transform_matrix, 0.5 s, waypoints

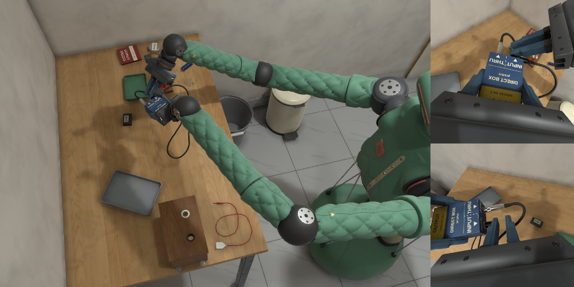R 1026 -311 293, 54 47 -70, 66 -75 1, 15. L 986 -233 297, 48 -55 -69, -75 -66 0, 70. Camera 882 631 1457, -6 -51 -86, -99 10 1
right matrix: 0.523 0.657 0.542 1.026 0.461 -0.754 0.468 -0.311 0.716 0.005 -0.698 0.293; gripper: 0.015
left matrix: 0.454 -0.752 0.477 0.986 -0.518 -0.659 -0.545 -0.233 0.725 0.000 -0.689 0.297; gripper: 0.070

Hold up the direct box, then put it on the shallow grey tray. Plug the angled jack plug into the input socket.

right matrix: 0.519 0.669 0.532 1.030 0.469 -0.744 0.476 -0.353 0.714 0.002 -0.700 0.315; gripper: 0.057
left matrix: 0.463 -0.732 0.500 0.990 -0.494 -0.681 -0.540 -0.237 0.736 0.003 -0.677 0.296; gripper: 0.060
